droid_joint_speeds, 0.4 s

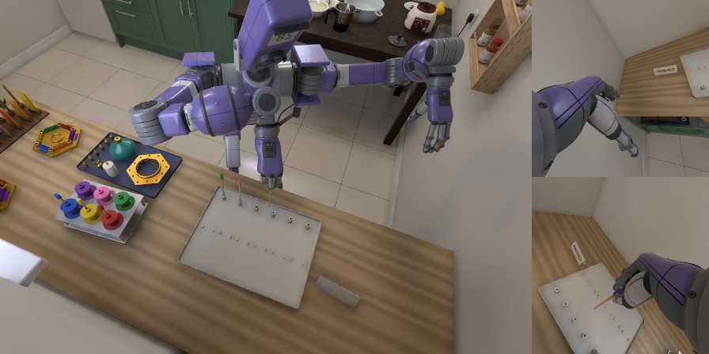R joints 143 26 -79 113 76 -100 87, 485 -10 291, 0 0 -100, 100 -4 0, 4, tips 15 37 124, 24 57 126, 6 55 126, -10 41 62. L joints 128 89 -49 105 92 -99 16, 413 440 353, 0 0 -100, -100 0 0, 96, tips 15 12 123, 21 -106 124, 4 -106 125, -13 -107 122. Torso joints 316. Base. Camera 904 -128 944, -55 13 -83, 15 99 5

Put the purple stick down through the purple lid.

[0.06, 0.65, -0.05, 0.30, 0.06, -0.11, 0.03, 1.00, 0.000, 0.000, 0.000, 0.000, 0.000, 0.000, 0.000, 0.000, 0.000, 0.000, 0.000, 0.000, 0.00, 0.00, 0.00, 0.00, 0.00, 0.00, 0.00, 0.00, 0.000, 0.000, 0.000, 0.000, 0.000, 0.000, 0.000, 0.000, 0.000, 0.000, 0.000, 0.000, -0.001, 0.000, 0.000, 0.000]
